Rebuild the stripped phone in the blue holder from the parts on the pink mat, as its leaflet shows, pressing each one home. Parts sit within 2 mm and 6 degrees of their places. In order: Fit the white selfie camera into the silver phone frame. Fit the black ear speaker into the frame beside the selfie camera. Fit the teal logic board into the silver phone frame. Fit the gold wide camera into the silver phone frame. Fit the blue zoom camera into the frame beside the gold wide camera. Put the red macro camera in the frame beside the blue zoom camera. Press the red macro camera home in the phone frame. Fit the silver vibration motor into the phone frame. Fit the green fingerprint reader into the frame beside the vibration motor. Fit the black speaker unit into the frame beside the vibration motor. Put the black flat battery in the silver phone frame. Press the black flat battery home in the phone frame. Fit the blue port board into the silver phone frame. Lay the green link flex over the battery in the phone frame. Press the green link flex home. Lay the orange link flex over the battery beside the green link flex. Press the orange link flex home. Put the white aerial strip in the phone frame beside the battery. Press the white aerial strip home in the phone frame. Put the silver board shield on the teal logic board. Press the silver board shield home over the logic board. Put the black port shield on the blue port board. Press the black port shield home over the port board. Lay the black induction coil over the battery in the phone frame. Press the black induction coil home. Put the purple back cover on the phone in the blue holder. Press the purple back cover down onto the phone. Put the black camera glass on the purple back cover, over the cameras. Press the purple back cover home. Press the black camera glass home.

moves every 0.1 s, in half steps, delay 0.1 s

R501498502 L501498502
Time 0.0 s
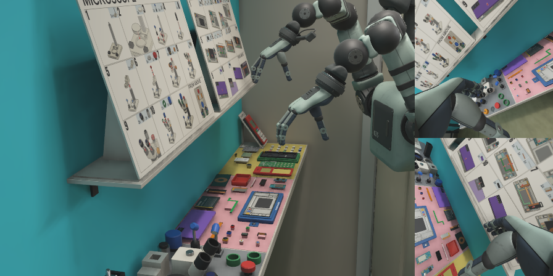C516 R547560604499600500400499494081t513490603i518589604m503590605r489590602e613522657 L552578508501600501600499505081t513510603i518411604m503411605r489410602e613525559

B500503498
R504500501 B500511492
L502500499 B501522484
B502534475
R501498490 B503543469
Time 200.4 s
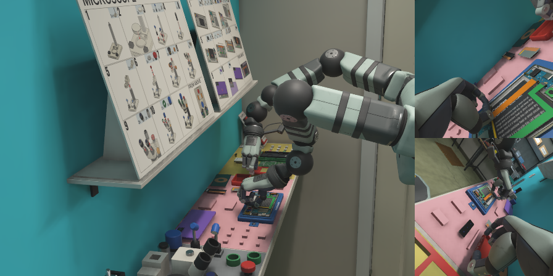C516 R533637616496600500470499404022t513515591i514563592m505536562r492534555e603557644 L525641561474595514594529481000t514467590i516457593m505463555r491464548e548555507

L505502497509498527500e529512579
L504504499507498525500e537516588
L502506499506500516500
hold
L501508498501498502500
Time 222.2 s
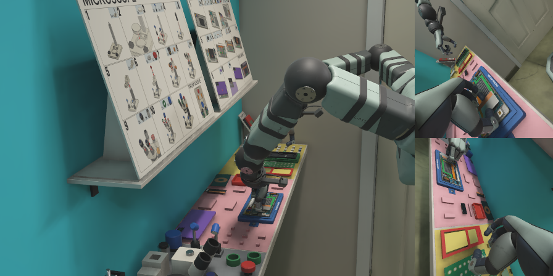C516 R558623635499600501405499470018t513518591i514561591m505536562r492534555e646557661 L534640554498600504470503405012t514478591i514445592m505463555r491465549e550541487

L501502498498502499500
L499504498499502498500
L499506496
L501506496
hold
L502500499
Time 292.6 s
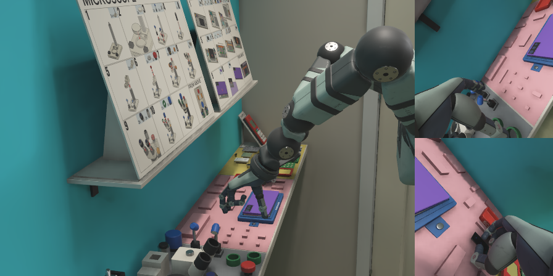C516 R540643610496600501406496534006t515525590i515551592m505537558r492534552e600551638 L519619507501600500588499453081t513507604i520414605m506413605r491467555e575525452

R502498501r500500498
R502494501
R499486496m500500498r500500498
R496478486
R491472466498500499500
R485472444496500499500m500501498r500501498
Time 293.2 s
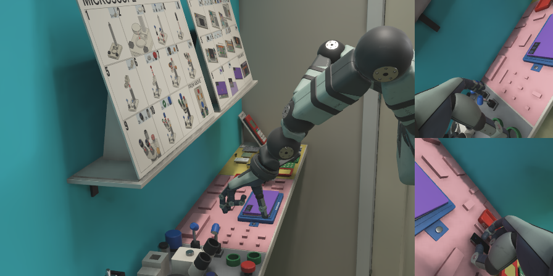C516 R539641608496600501406496534006t514525590i515551592m505537555r492534549e599549637 L519619507501600500588499453081t513507604i520414605m506413605r491467555e575525452

R479474421496500499500 L502500501
R473478405496498499500e454496435
R469482396494498498500
R470488394492500500500r500501499
R469492396494500500500
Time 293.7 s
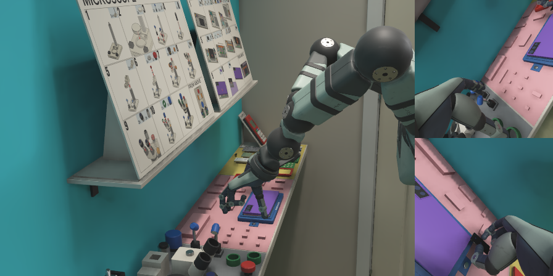C516 R532635584498600496406499533006t514525590i515551592m505538553r492535547e588546618 L519619507501600500588499453081t513507604i520414605m506413605r491467555e574525452

R470496394494498500500
R474500401494498498500
R476506416494500498500
R482510439496500501500
R491514460
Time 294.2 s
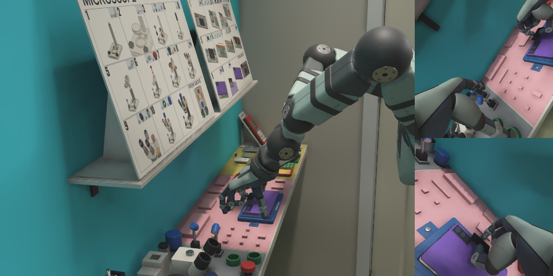C516 R525635560499600492406502533006t514525590i515551592m505538553r492536546e581548601 L519619507501600500588499453081t513507604i520414605m506413605r491467555e574525452

R497512480498500499500
R500504494498500499500
R502500501
hold
hold
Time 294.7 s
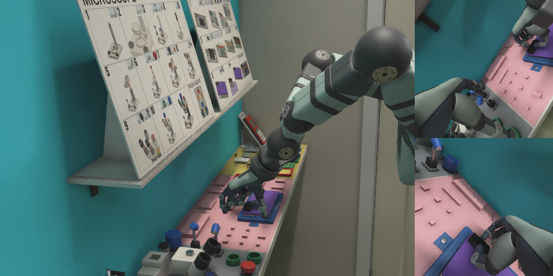C516 R523637554499599490405503533006t514525590i515551592m505538553r492536546e580551596 L519619507501600500588499453081t513507604i520414605m506413605r491467555e574525452

hold
R504500501497498510500
R506502502494496515500e500510523
R505506504495498511500
R503506503
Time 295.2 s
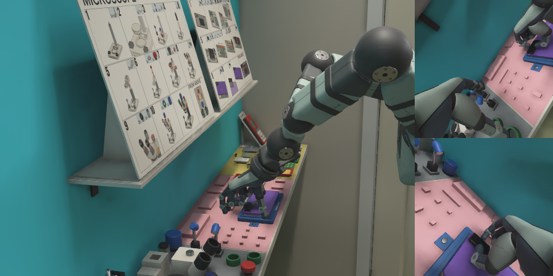C516 R523638554493599487405497531006t514525590i515551592m505538553r492536546e580552598 L519619507501600500588499453081t513507604i520414605m506413605r491467555e575525452

R502506501499500502500
hold
R502502501
hold
hold
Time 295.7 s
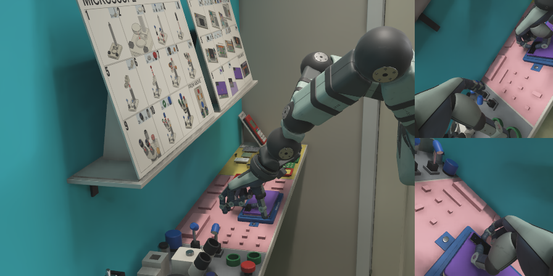C516 R523639554492599487405496531006t514525590i515551592m505538553r492536546e579553599 L519619507501600500588499453081t513507604i520414605m506413605r491467555e575525452

hold
hold
Rt501504499i501494497
R503500503
hold
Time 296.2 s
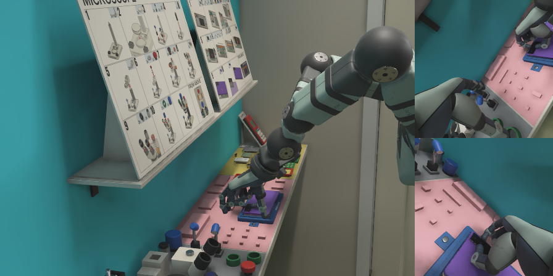C516 R523639555492599487405496531006t515525591i515550592m505538553r492536546e579553599 L519619507501600500588499453081t513507604i520414605m506413605r491467555e575525452

hold
hold
Rt500502500i500497499
Rt499500500i500499500
Rt500499500i500501500
hold
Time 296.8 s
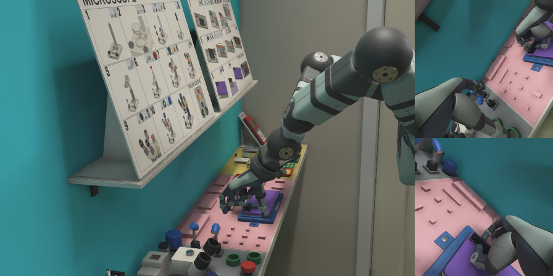C516 R523639555492599487405496531006t515525591i515550592m505538553r492536546e579553599 L519619507501600500588499453081t513507604i520414605m506413605r491467555e575525452

Rt500498500i500502500
Rt500498500i500502500
Rt500494500i500505500
hold
Rt499495500
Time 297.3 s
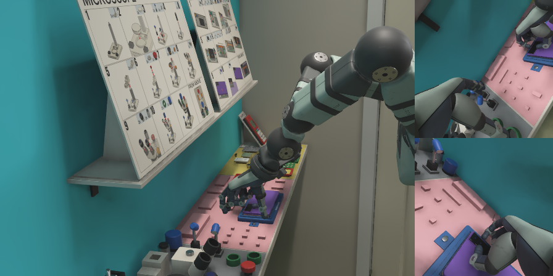C516 R523639555492599487405496531010t515522590i515553592m505538553r492536546e579553599 L519619507501600500588499453081t513507604i520414605m506413605r491467555e575525452

Rt499499500i499502500m500499503r500499503
R502496501t499502500m500499506r500499504
R502490501t500503500m500498506r500499504
R499488502502500501500m500500505r500499505
R497488503506502500500m500500504r500499505
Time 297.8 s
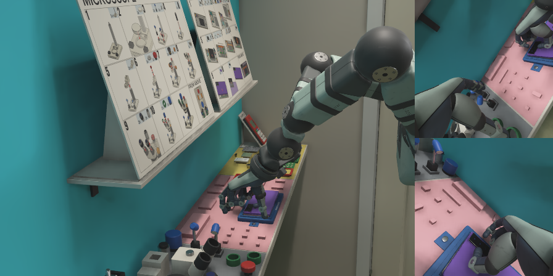C516 R523639555492599487405496531014t514520590i514557592m505536558r492535550e579553599 L519619507501600500588499453081t513507604i520414605m506413605r491467555e575525452

R493490504513504499500t500501500m500501503
R488494505517506499500r500500502
R488498505517506499500
R493502504515504500500
R497502503
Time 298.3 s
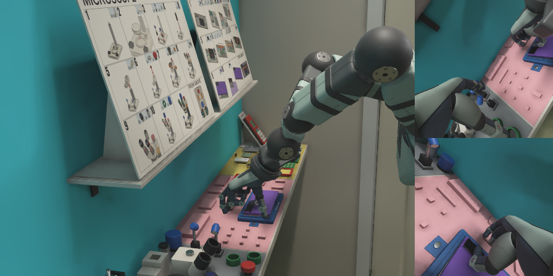C516 R521637556493600498406494534013t514522590i514557592m505537562r492534555e579552592 L519619507501600500588499453081t513507604i520414605m506413605r491467555e575525452

R501500502504500501500
R501498502
hold
hold
R510498507
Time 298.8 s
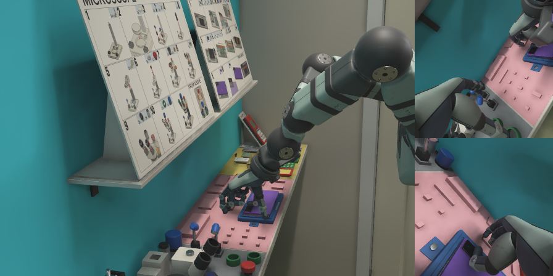C516 R520637556492600502406492534013t514522590i514557592m505537562r492534555e579552589 L519619507501600500588499453081t513507604i520414605m506413605r491467555e575525452

R523498515
R537498525
R545500532
R546502534
R545504532500498500500
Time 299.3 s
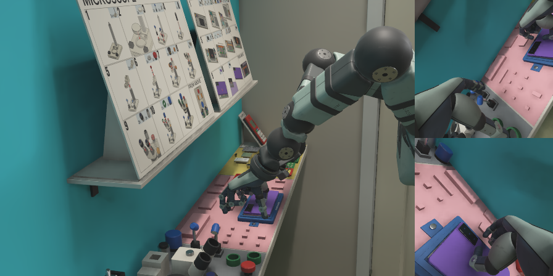C516 R528638563492600502406492534013t514522590i514557592m505537562r492534555e580549596 L519619507501600500588499453081t513507604i520414605m506413605r491467555e575525452

R533506522
R523506515
R512510508
R505514504
R504518501
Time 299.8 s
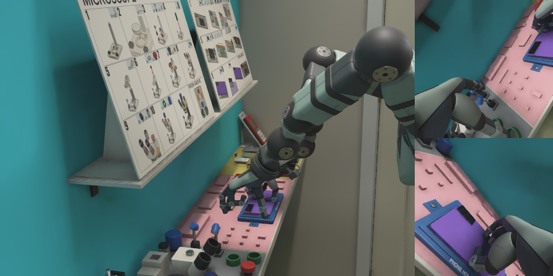C516 R533640566492600502406492533012t514522590i514557592m505537562r492534555e581549599 L519619507501600500588499453081t513507604i520414605m506413605r491467555e575525452

R503522503
R501522502t500499502
Rt500498503
R501508502e497510503
R501498502
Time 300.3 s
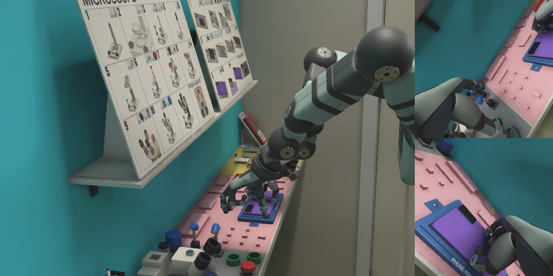C516 R533640566492600502406491533012t514523588i514558591m505537562r492534555e580550599 L520619507500600500588499453081t513507604i520414605m506413605r491467555e574525452

R494492498501500498500t500497504
R484488489
R471488477
R461488468t500501499
R458492465
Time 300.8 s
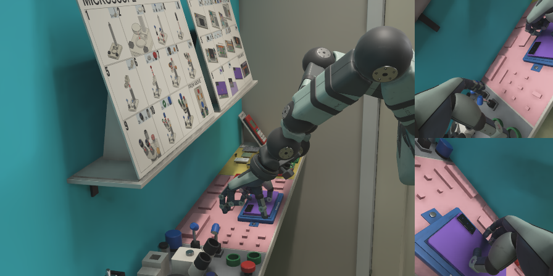C516 R528638563493600502406493533014t514520593i514557592m505537562r492534555e580549597 L519619507501600500588499453081t513507604i520414605m506413605r491467555e575525452

R459494470499502502500
R469498479t500501499
R481500486
R493500494500500500500
hold
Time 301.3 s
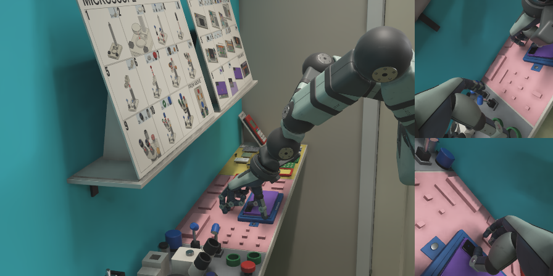C516 R520638556493600502406492534013t514522591i514557592m505537562r492534555e579552589 L519619507501600500588499453081t513507604i520414605m506413605r491467555e575525452

hold
R502504499
R502508499499498502500
R504512499
R504512501500498500500
R504514501
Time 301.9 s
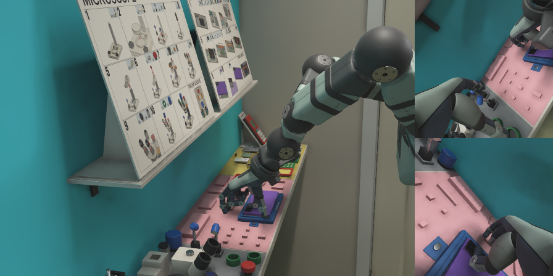C516 R520639556492600502406492533012t514522590i514557592m505537562r492534555e578553589 L519619507501600500588499453081t513507604i520414605m506413605r491467555e575525452

R501516502
R501514502
Rt501498503
R503506503
R503496505
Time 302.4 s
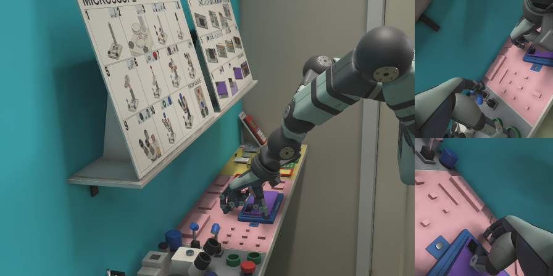C516 R520640555493600502406492533011t514523588i514557592m505537562r492534555e578554588 L519619507501600500588499453081t513507604i520414605m506413605r491467555e574525452

R501492502t501497504
R502488501
hold
R504494501t500500499
Rt499501498
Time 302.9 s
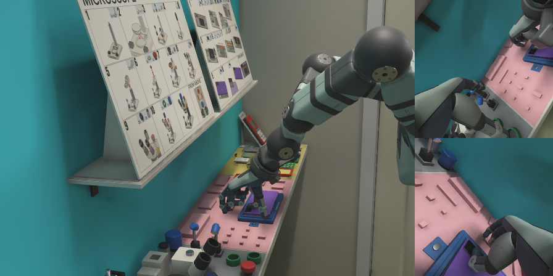C516 R520638556493600502406492533014t515520593i514557592m505537562r492534555e579552589 L519619507501600500588499453081t513507604i520414605m506413605r491467555e575525452

hold
R503496503t499499499i500502500
R507486506t499496500i499505500
R511476512t499492501i499508500
R523468527500498500500t499491500i499509500
R535464545499496498500e515470556
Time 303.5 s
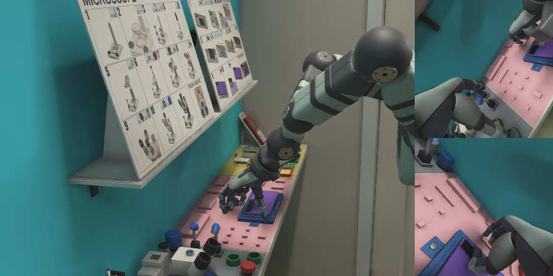C516 R521636557492600502406492533019t513517591i514562592m505537562r492534555e579550590 L519619507501600500588499453081t513507604i520414605m506413605r491467555e575525452

R547466561499494496500e524468577
R556470574499494496500
R562472580499494496500
R562476580499494496500
R561480578499494496500
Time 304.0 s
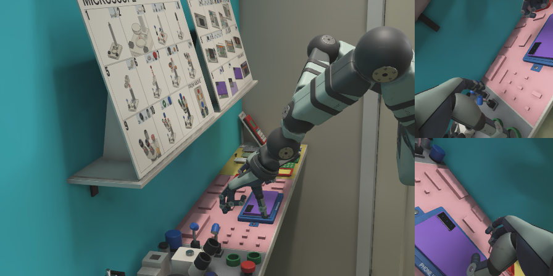C516 R533627573495600501404495528029t513511591i513568592m505537562r492534555e587541610 L519619507501600500588499453081t513507604i520414605m506413605r491467555e575525452

R560484575499494496500
R552486565499494496500e554496580
R544490556499494496500
R530492540
R522496525
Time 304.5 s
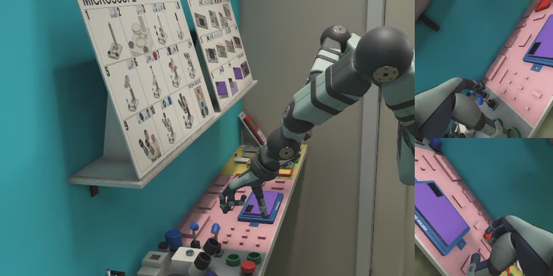C516 R548623592499600500403499523029t513511591i513568592m505537562r492534555e603537633 L519619507501600500588499453081t513507604i520414605m506413605r491467555e575526452

R512498510
hold
hold
hold
hold
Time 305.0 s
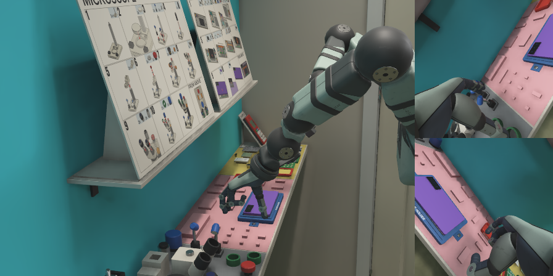C516 R549623594499600500403499523029t513511591i513568592m505537562r492534555e605537634 L519619507501600500588499453081t513507604i520414605m506413605r491467555e575526452

hold
R502498501500498500500
hold
hold
R502500501
hold
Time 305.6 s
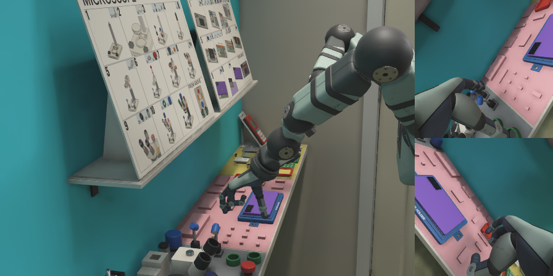C516 R549623594499600500402499522029t513511591i513568592m505537562r492534555e605537634 L519619507501600500588499453081t513507604i520414605m506413605r491467555e575526452

hold
hold
hold
hold
hold
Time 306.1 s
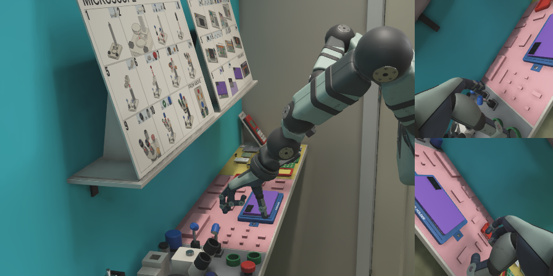C516 R549623594499600500402499522029t513511591i513568592m505537562r492534555e605537635 L519619507501600500588499453081t513507604i520414605m506413605r491467555e575526452

done
